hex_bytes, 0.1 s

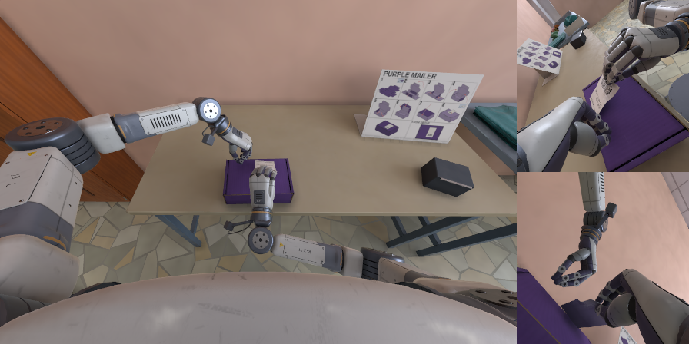R 15 481 346, 22 37 90, -18 -89 41, 0, tips 15 41 124, 20 53 125, 4 51 126, -12 47 121, -27 50 110. L -68 506 417, -10 99 -6, -99 -10 -2, 0, tips 14 -39 124, 21 -48 125, 4 -49 125, -12 -51 121, -28 -53 110. Base. Head 0 54. Camera 1402, 0 81 58, 100 0 0

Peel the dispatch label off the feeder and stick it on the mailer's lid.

8177857F27ED80680FFFF800800800800800800800800800800800800800800800800800800800800800FFF800800800800800800800800800800800800800800800800800800800800
